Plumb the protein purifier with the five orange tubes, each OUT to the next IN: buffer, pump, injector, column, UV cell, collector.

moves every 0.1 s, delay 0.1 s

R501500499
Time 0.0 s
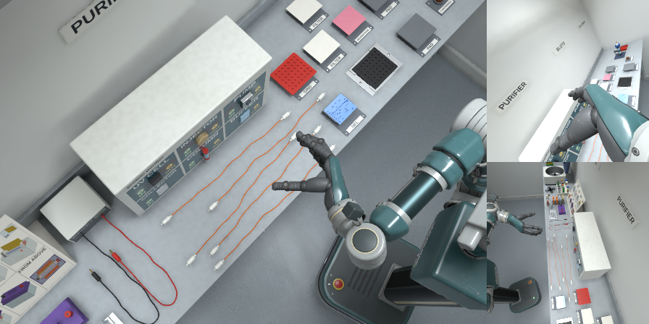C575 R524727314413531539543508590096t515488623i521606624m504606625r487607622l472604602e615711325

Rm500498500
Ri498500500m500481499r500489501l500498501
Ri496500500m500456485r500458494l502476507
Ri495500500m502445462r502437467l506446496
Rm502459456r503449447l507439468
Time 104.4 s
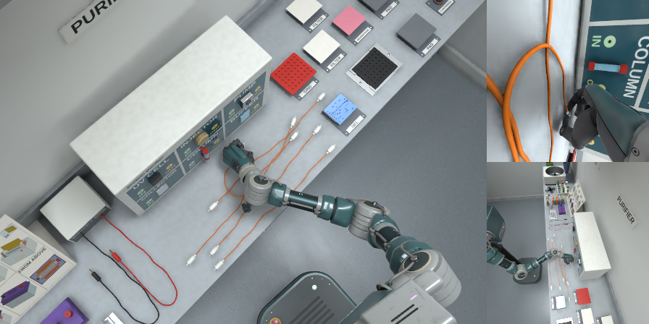C575 R499865366526565571407499536002t518534606i519558608m506544569r490540562l479540555e589830301

Rm500500497r500500497l500500498
hold
Rm500500497r500501498l500501498
hold
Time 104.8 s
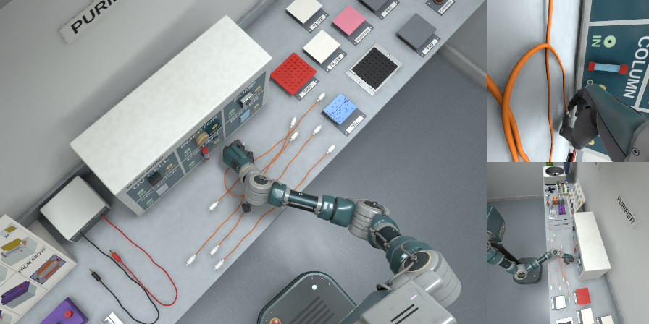C575 R499865366526565571407499536002t518534606i518558608m506544566r490540558l479540553e589830301

hold
Rt501516491i503485491m500501499r499502499l500501499
Rt502524485i505478485
Rt503525483i506477483
Rt503526483i505476482r500501499
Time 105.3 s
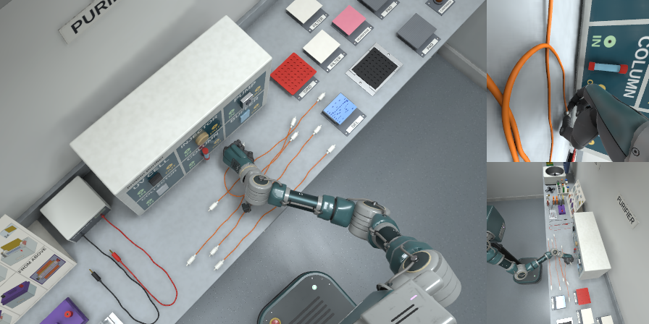C575 R499865366526565571407499536002t518534606i519558608m506545564r490542557l478541551e589830301

Rt503526482m500500499
Rr500501499
Rt503526481i506476481
hold
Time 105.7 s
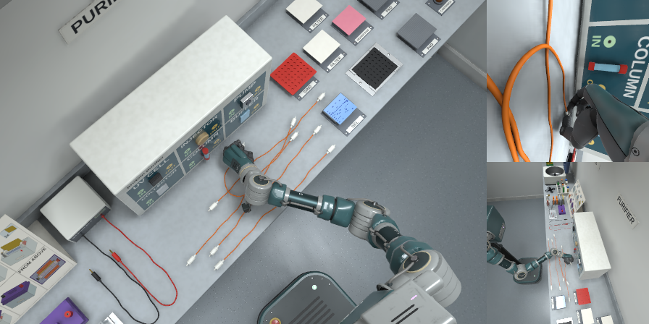C575 R499865366526565571407499536002t518534607i518558609m506545563r490543556l478541551e589830301

hold
R500489499500499499500
R500476499500497497500
R502462497502491492500
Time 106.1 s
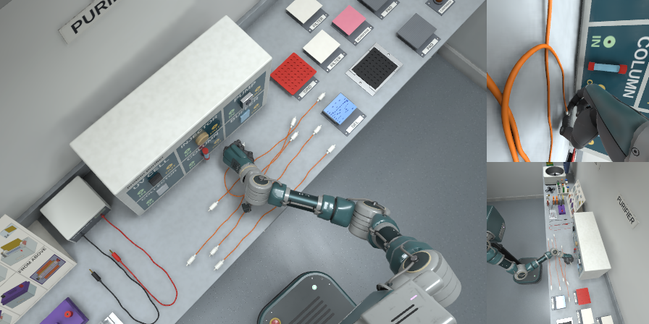C575 R499862366526565572406500535002t518534607i518558609m506545563r490543556l478541551e590829303

R505454495503484486500
R512449489504480483500e520479530
R518449482504478481500e525476531
R525450475504478480500
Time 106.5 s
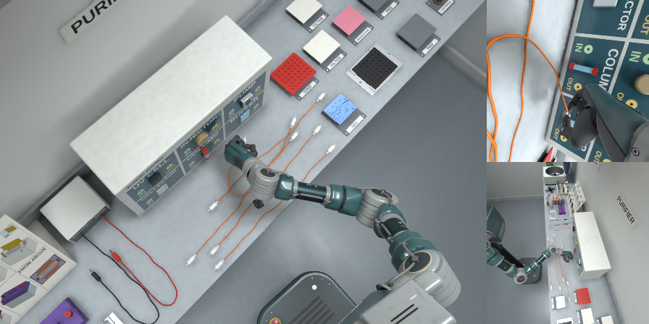C575 R503842363520556581402518512002t518535607i518558609m506545563r490543556l478541551e598821314

R529451471504478480500
R530452471504477480500
R526456475504477480500
R514464488504478480500
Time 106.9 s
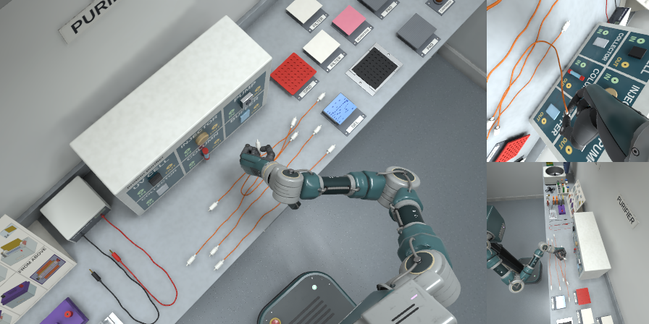C575 R515821352505546589413546482002t518535607i518558609m506545563r490543556l478541551e609810324

R499473503504478480500
R482484522504478480500
R470495535504480481500
R466504538503485486500
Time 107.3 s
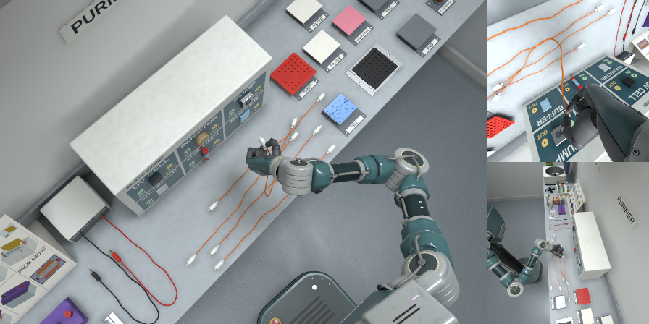C575 R511812357488540591441570461002t518535607i518558609m506545563r490543556l478541551e602799332

R468509534502490492500
R476511526501495496500
R483510517
R491506507
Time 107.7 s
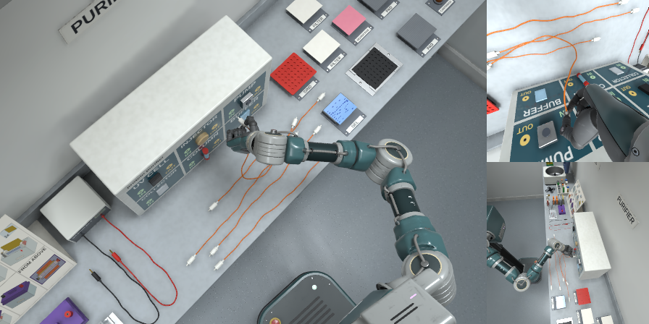C575 R500815370482540590454578456002t518535607i518558609m506545563r490543556l478541551e594796333

hold
hold
hold
hold
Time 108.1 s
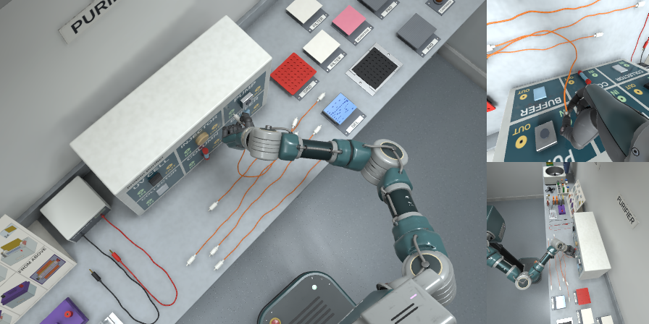C575 R497817372482540590454578456002t518535607i518558609m506545563r490543556l478541551e592796333

hold
hold
hold
hold
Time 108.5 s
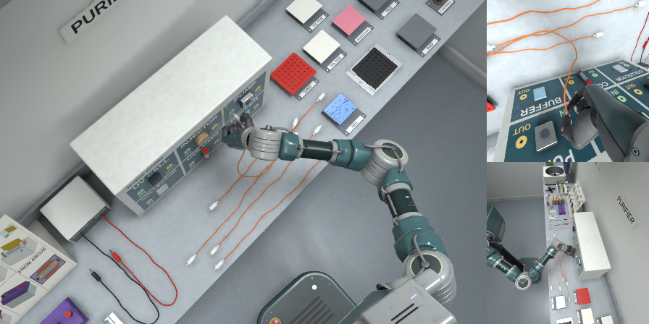C575 R497817372482540590454577456002t518535607i518558609m506545563r490543556l478541551e592796333

hold
hold
hold
hold
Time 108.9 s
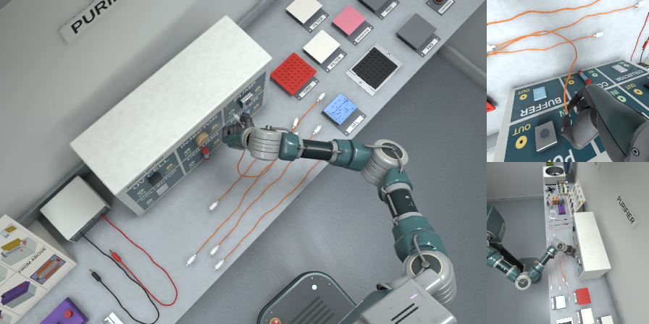C575 R497817372482540590454577456002t518535607i518558609m506545563r490543556l478541551e592796333

hold
R499499500501499500500
R498499501
R498500502501499501500
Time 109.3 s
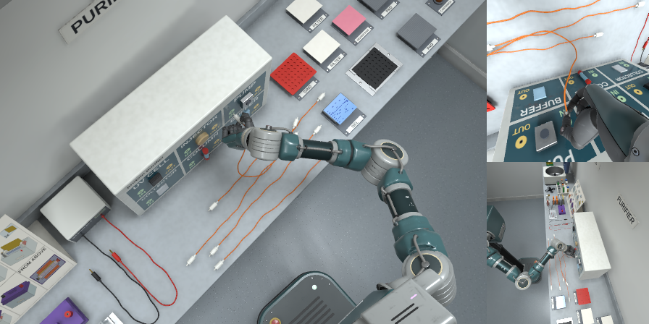C575 R497817372481539590454578457002t518535607i518558609m506545563r490543556l478541551e592796333

R498500502
R498500502
R497499502
R497499502
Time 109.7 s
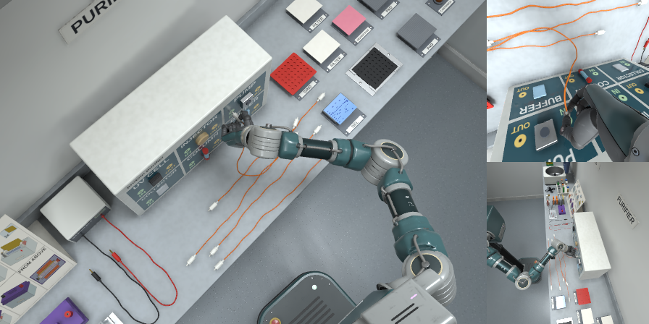C575 R496817374480539590454578457002t518535607i518558609m506545563r490543556l478541551e592796333

R497498502
R497498502
hold
hold
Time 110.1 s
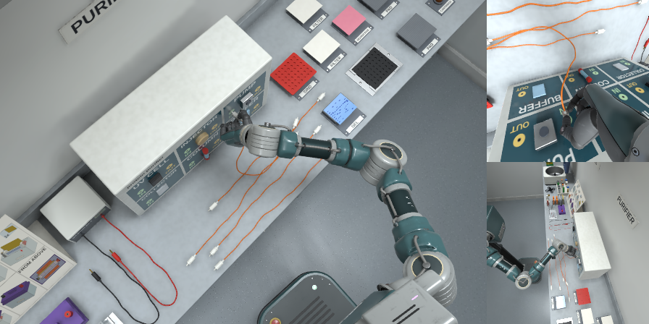C575 R496817374480539590454578456001t518535607i518558608m506545563r490543556l478541551e591796333

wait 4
R498498501t502526480
R497497501
R496497502
R495497503
